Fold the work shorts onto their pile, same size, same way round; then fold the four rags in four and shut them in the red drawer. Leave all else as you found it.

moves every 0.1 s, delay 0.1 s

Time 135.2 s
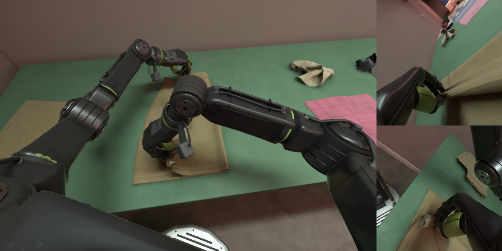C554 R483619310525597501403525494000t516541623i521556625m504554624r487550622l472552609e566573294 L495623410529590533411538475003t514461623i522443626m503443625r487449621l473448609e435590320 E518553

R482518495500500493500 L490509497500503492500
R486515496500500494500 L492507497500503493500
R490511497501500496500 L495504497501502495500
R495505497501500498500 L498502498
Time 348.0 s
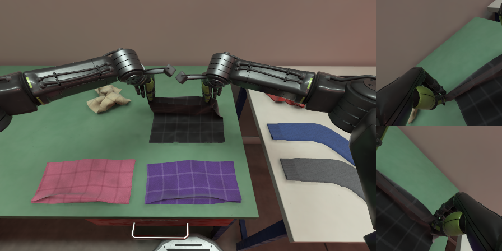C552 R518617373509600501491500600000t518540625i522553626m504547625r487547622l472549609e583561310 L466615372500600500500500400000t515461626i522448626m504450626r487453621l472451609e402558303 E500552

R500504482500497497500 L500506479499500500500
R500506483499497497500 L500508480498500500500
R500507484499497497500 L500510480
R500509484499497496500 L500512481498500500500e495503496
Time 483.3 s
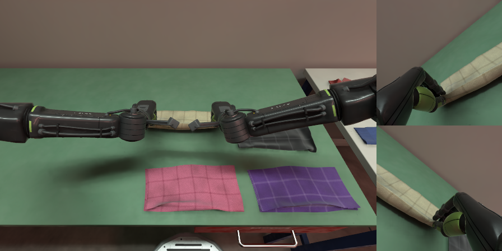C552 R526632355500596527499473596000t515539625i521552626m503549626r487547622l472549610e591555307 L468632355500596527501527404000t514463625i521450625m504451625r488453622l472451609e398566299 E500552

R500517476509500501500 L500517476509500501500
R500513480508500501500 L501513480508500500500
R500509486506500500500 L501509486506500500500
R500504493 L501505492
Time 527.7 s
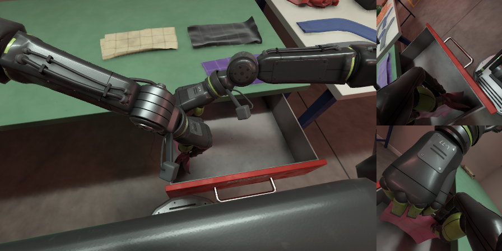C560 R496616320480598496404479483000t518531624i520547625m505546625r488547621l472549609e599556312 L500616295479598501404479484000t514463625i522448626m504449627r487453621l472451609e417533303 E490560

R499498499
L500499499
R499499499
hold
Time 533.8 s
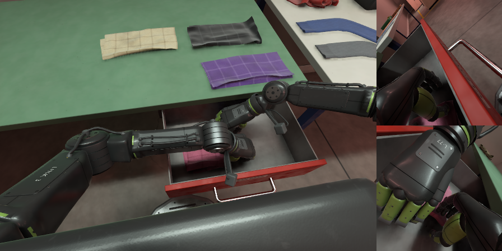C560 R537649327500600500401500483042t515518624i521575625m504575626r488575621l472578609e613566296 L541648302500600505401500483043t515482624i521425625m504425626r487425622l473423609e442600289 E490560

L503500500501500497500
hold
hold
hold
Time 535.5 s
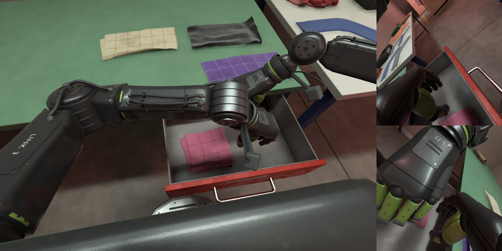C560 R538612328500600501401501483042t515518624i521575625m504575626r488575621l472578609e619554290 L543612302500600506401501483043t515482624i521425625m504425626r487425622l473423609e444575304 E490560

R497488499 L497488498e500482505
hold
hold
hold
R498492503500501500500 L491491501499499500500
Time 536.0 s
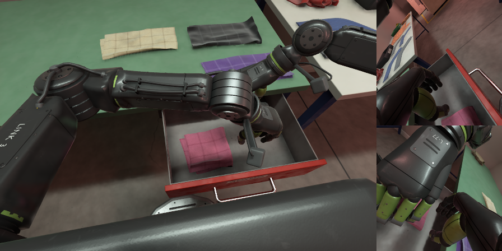C560 R537608328500600500401500483042t515518624i521575625m504575626r488575621l472578609e619553291 L542608301499600505401500483043t515482624i521425625m504425626r487425622l473423609e443567307 E490560

R496484507500502500500 L480483504498498499500e482487502
R493476512500504500500 L469476508498496499500e470480502
R491472516500505500500 L461472511498495499500
R490477518500506501500 L458477514498494499500
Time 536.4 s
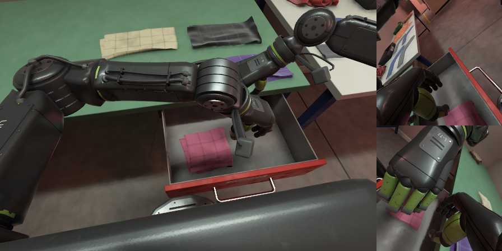C560 R536600332500600500401500487042t515518624i521575625m504575626r488575621l472578609e617551294 L532600304499600503402500479043t515482624i521425625m504425626r487425622l473423609e431560307 E490560

R489485519501506501500 L458485516498494499500
R489490520501507502500e493496510 L457491518499493498500
R488494520501509504500e493496509 L456495519501491497500
R486496521501510504500 L454496520502490497500
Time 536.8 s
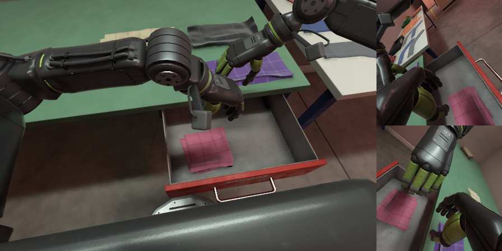C560 R532595340498600500400498496042t515518624i521575625m504575626r488575621l472578609e614549298 L516595311502600501405502470043t515482624i521425625m504425626r487425622l473423609e417559303 E490560

R484496521501510504500 L453496522502490497500
R483496522501510504500 L453497524502490497500
R482497522501510504500 L453498526502491497500
R481497523501509504500 L454497528502491497500
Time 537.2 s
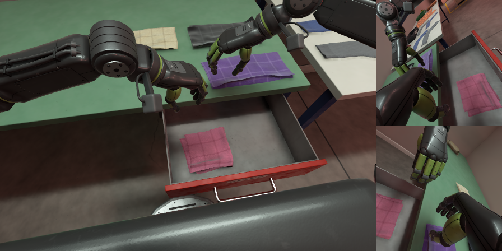C560 R525593350492600502401492511042t515518624i521575625m504575626r488575621l472578609e610549302 L497593321506600504410508456043t515482624i521425625m504425626r487425622l473423609e399561293 E490560

R481497523501509504500 L455498529502490497500e472498475
R480497524501510504500 L456498529502490497500
R479497524501510505500 L458498530502490497500
R479498524501510505500 L461499532502490496500
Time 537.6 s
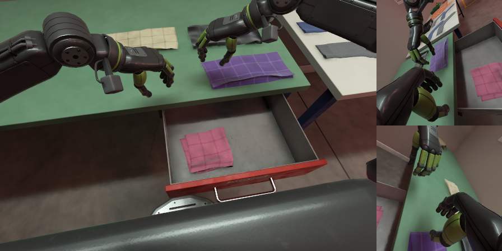C560 R517593361487599504404487525042t515518624i521575625m504575626r488575621l472578609e604550308 L478593334510599509418513444043t515482624i521425625m504425626r487425622l473423609e386561282 E490560

R480498525502510504500e482497514 L463498533502491496500
R480499525502510504500 L466499533503491497500
R479498526502510504500 L469499534503490497500
R479501526502510504500 L471500535504489497500
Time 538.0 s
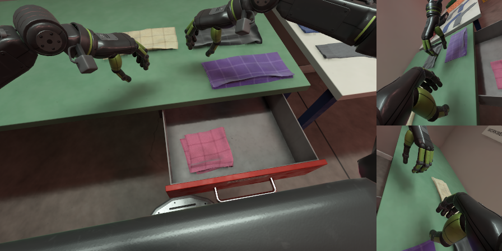C560 R508592373482598508410480539042t515518624i521575625m504575626r488575621l472578609e597550314 L462593349514598513428520433043t515482624i521425625m504425626r487425622l473423609e382562276 E490560

R478502526503510504500 L473501536505489498500
R478503527504511505500 L475503537505489498500
R477504528504511505500 L475505539505489497500e507503508
R476506528504511504500 L476507540505489497500
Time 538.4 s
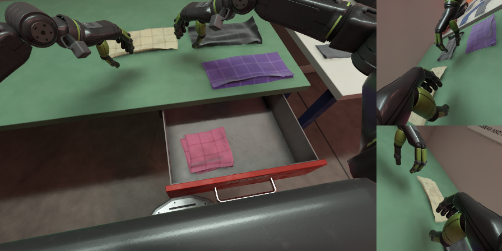C560 R498594385478596515419473552042t515518624i521575625m504575626r488575621l472578609e587551319 L450594366516596521441526424043t515482624i521425625m504425626r487425622l473423609e383564277 E490560

R475508529504511504500e469502511 L477507541505489498500
R475509530504511504500e466504510 L478508543505489498500
R475509530504511504500e460507511 L479509544505489498500
R475511531503511504500e458511507 L482510545505490498500
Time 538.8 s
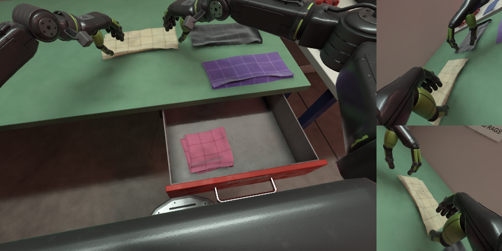C560 R486597401475594525432465564042t515518624i521575625m504575626r488575621l472578609e570553325 L438598387515594531457535417042t515482624i521425625m504425626r487425622l473423609e391566284 E490560

R475511530503510504500e453513506 L484510544505490498500
R480510524503508503500e460512502 L489509536504491498500
R486506517503507503500e469509500 L493505526504493499500
R494503508 L498502513
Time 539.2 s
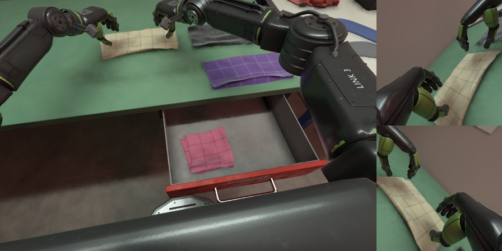C560 R477601412474591531442459570042t515518624i521575625m504575626r488575621l472578609e556556326 L432602404514592537469540414043t515482624i521425625m504425626r487425622l473423609e400568291 E490560

R498499502
hold
hold
L501499499
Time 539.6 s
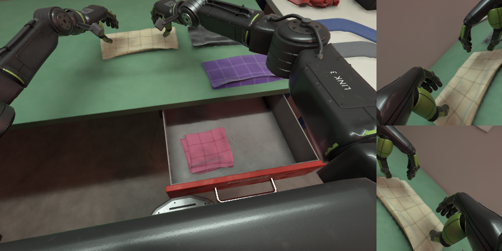C560 R474602415474590533445457572042t515518624i521575625m504575626r488575621l472578609e551558327 L431603408513591540471542414043t515482624i521425625m504425626r487425622l473423609e403568294 E490560

hold
R502499497
R503498497
hold
hold
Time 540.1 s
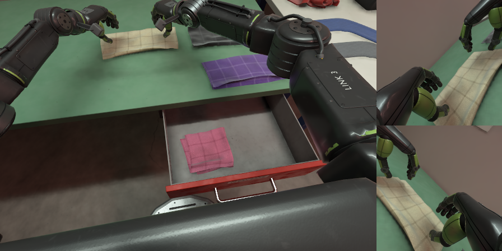C560 R475602415474590534445457572042t515518624i521575625m504575626r488575621l472578609e552558327 L431603408513591540471542414043t515482624i521425625m504425626r487425622l473423609e403568294 E490560

hold
R500501498 L501500499
R500504498 L501503499
R501507498 L501506499
R501508499 L501508499
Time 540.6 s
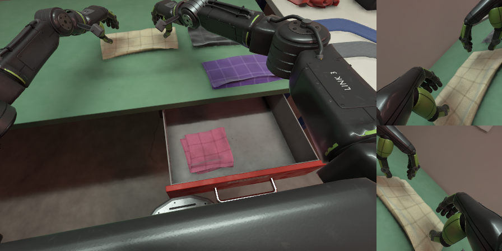C560 R475603415474590534445457572042t515518624i521575625m504575626r488575621l472578609e552558326 L431604408513591540471542414043t515482624i521425625m504425626r487425622l473423609e404568294 E490560

R501509499 L501509499
R501509499 L500509500
R501509499 L500509500
R501509499 L501508499
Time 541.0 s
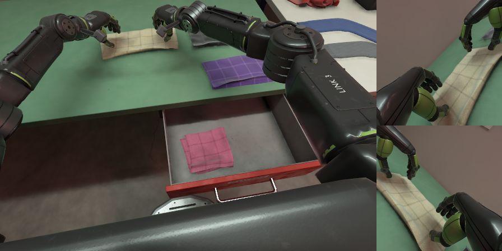C560 R475608416474590534445457572042t515518624i521575625m504575626r488575621l472578609e550562326 L430609409513591540471542414043t515482624i521425625m504425626r487425622l473423609e406571294 E490560

R500507498 L501507499
R500504498 L501504499
R501501498
L501500498
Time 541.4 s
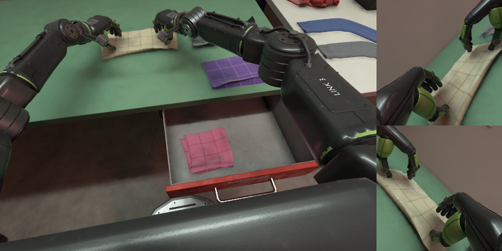C560 R475611416474590534445457571042t515518624i521575625m504575626r488575621l472578609e549563326 L430611409513591540471542414042t515482624i521425625m504425626r487425622l473423609e407572294 E490560

hold
hold
R501500495 L501501496
R502501491 L502501492500501500500
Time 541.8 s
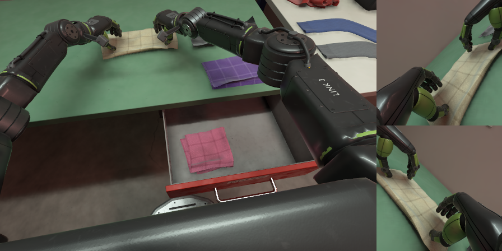C560 R475611416474590534445457572041t515520624i521575625m504575626r488575621l472578609e549563326 L431612409513591540471542414041t514480624i521425625m504425626r487425622l473423609e407572294 E490560

R503500486500498499500 L503501486499502500500
R503500482499496499500t500497500 L504501482499503500500t501503501
R504500481499496499500 L504501481499503501500
R504500480499496499500t501496501e517497500 L504501481498504501500t501505501
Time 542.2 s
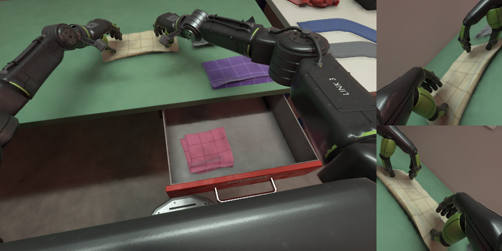C560 R476612410474591532441459570040t515520624i521575625m504575626r488575621l472578609e556563326 L432612402514591539468541415039t515479624i521425625m504425626r487425622l473423609e400574290 E490560

R504500480499496499500t501496501e517496499 L505502480498504500500e487499490
R505500479499497499500 L506502479498504500500
R505500479499497499500t501495500 L506502479498504501500t501506501
R505501479499496499500 L507502478499504501500t501507500
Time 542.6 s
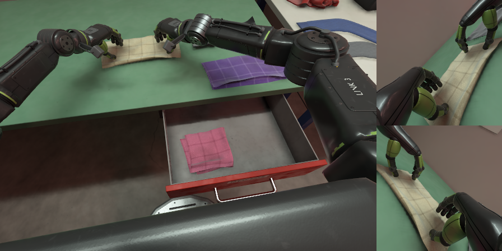C560 R478612402474592529438461568041t515519624i521575625m504575626r488575621l472578609e563562326 L434612395515592536463539415040t515479624i521425625m504425626r487425622l473423609e396573286 E490560

R506501478499496499500 L507502477498504501500
R506500477499496499500t500496501 L508503477498504501500t501507500
R506500477498496499500 L508503477498503500500
R507500477498496499500t500496501 L508503476498503500500
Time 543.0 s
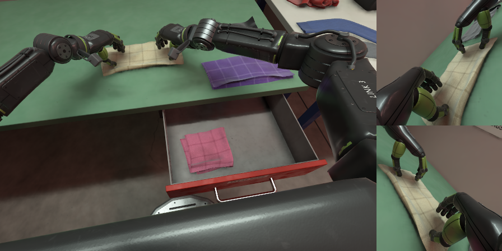C560 R480613393474593527433463564042t515518624i521575625m504575626r488575621l472578609e570563324 L437612386516593534458537417042t515481624i521425625m504425626r487425622l473423609e390573281 E490560

R507500476499496499500 L509503475498504501500
R507501475499496499500e517497495 L510503474498504501500
R508501474499496499500 L510503473498504501500t502506501
R508500474499496499500 L510503472498504501500
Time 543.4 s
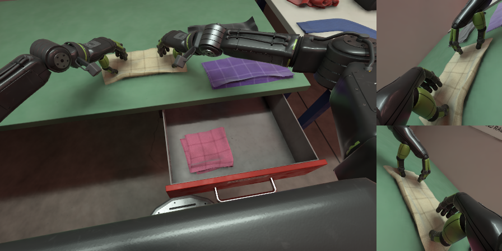C560 R483613382474594523429465561042t515518625i521575625m504575626r488575621l472578609e578562322 L440612376516594531453535419042t515481624i521425625m504425626r487425622l473423609e386574276 E490560

R508500473499497499500 L511503472498504500500t502506501
R508501472499497498500 L511503471498504500500
R509501471499496499500t500497500 L512503470498504501500e491497488
R509500471499496499500 L512503470498503501500
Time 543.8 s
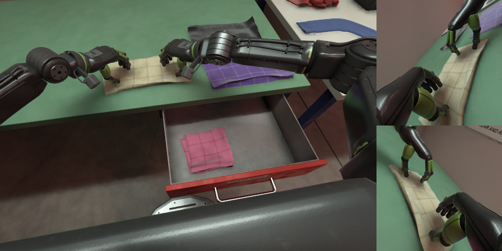C560 R487613369474594521425467557043t515518625i521575625m504575626r488575621l472578609e587563318 L445612363517595527448532421042t515482625i521425625m504425626r487425622l473423609e380573269 E490560

R508500476499497499500 L510503475498503500500
R505500482499498499500 L507503481
R502500490t500498499 L505503489t502505500
R501500497499499500500t500499499
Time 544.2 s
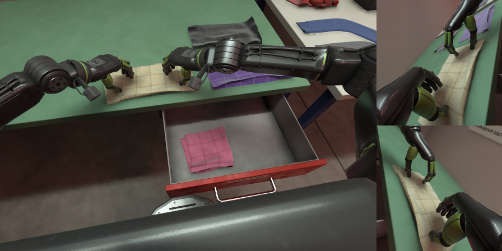C560 R489613361475595519423469555044t515517625i521575625m504575626r488575621l472578609e591563316 L448612355517595526445531422043t515482625i521425625m504425626r487425622l473423609e378573266 E490560

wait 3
Rt500500501
Lt503504501
R500499500t500501501
hold
hold
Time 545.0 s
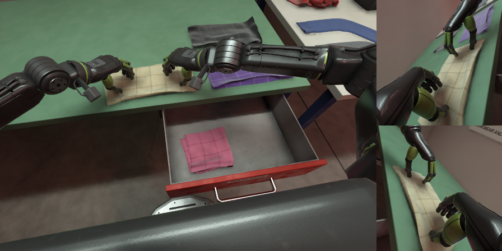C560 R489613361475595518422469555043t515518625i521575625m504575626r488575621l472578609e591562316 L448612355517595525445531422043t515482625i521425625m504425626r487425622l473423609e378573266 E490560

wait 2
R499495499500499499500t500497500i500503500m500503500r500503500l500503500 L501498498499502501500t503507500i500497501m500497500r500497500l500497500
R499490499499497498500t500496500 L501493498498503501500t503508500
R499484499499496498500t500497500e497477505 L502485499498504501500i500498500l500497500
R499479499498495497500t500499500e497473505 L502479499497505502500t498499500
